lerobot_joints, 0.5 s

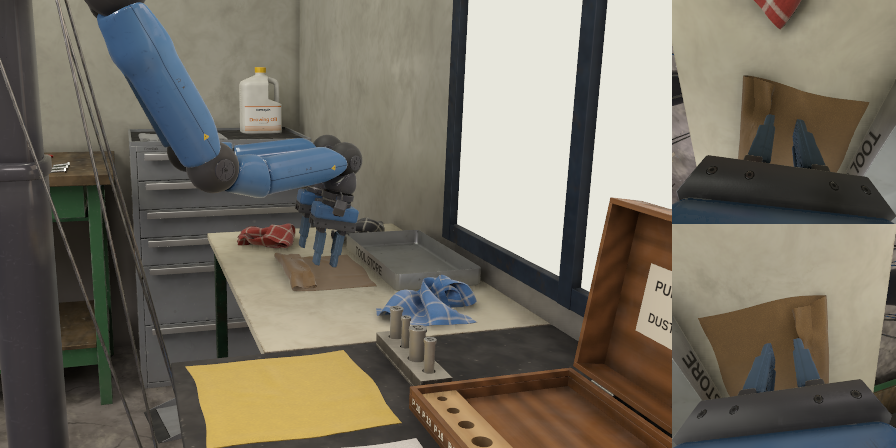R joints -22 23 72 4 -105 -66, 495 -30 849, -19 0 -98, -98 3 19, 28. L joints -12 18 78 2 -107 -80, 500 121 849, -18 0 -98, 98 -3 -18, 28. Torso joints 736. Base. Camera 80 -1522 1289, 27 93 -23, 96 -28 1
{"right_j1.pos": -22.2, "right_j2.pos": 22.7, "right_j3.pos": 72.0, "right_j4.pos": 4.0, "right_j5.pos": -104.6, "right_j6.pos": -65.7, "right_grip.pos": 30, "left_j1.pos": -11.6, "left_j2.pos": 18.5, "left_j3.pos": 78.3, "left_j4.pos": 2.2, "left_j5.pos": -107.0, "left_j6.pos": -79.6, "left_grip.pos": 30, "t1.pos": 736.3, "forward.pos": 0.0, "left.pos": 0.0, "turn_left.pos": 0.0}

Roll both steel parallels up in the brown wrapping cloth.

{"right_j1.pos": -22.6, "right_j2.pos": 22.1, "right_j3.pos": 76.4, "right_j4.pos": 1.2, "right_j5.pos": -102.4, "right_j6.pos": -65.7, "right_grip.pos": 30, "left_j1.pos": -11.7, "left_j2.pos": 18.1, "left_j3.pos": 82.2, "left_j4.pos": 0.6, "left_j5.pos": -104.6, "left_j6.pos": -79.7, "left_grip.pos": 30, "t1.pos": 736.3, "forward.pos": 0.0, "left.pos": 0.0, "turn_left.pos": 0.0}
